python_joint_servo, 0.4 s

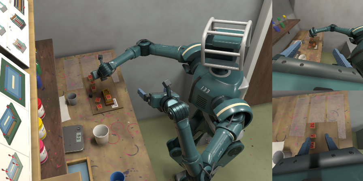R joints 78 44 -75 80 -139 108 102, 572 -407 110, 15 -63 -76, -97 -25 1, 49. L joints 79 40 -20 105 -66 84 -22, 396 116 453, 17 -92 -36, -96 -7 -27, 110. Torso joints 411. Base. Camera 677 973 1387, -16 -68 -72, -97 25 -1
right.servo_j([1.367, 0.766, -1.310, 1.404, -2.428, 1.880, 1.785])
right.gripper.move(0.049)
left.servo_j([1.386, 0.700, -0.353, 1.839, -1.155, 1.472, -0.392])
left.gripper.move(0.110)
torso.move(0.411)
base.move(0.000, 0.000, 0.000)

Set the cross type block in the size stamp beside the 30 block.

right.servo_j([1.402, 0.576, -1.417, 0.980, -2.388, 1.770, 1.847])
left.servo_j([1.384, 0.701, -0.352, 1.842, -1.155, 1.471, -0.392])
